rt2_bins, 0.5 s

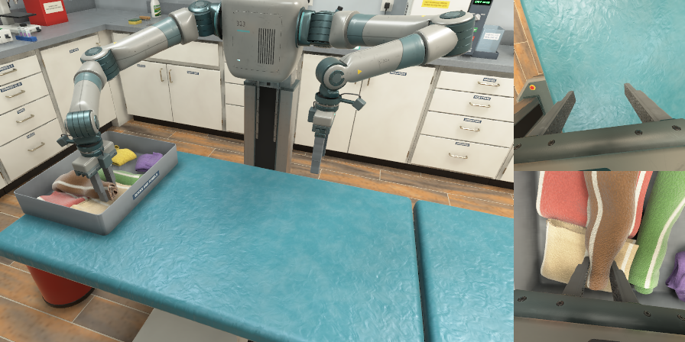R 689 -303 47, -9 0 -100, -100 -1 9, 38. L 489 325 197, 3 0 -100, 100 0 3, 100. Base. Camera 1352 409 724, -79 -25 -56, -32 95 3

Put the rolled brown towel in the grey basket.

0 128 128 128 128 128 128 186 128 128 128 128 128 128 56 128 128 128
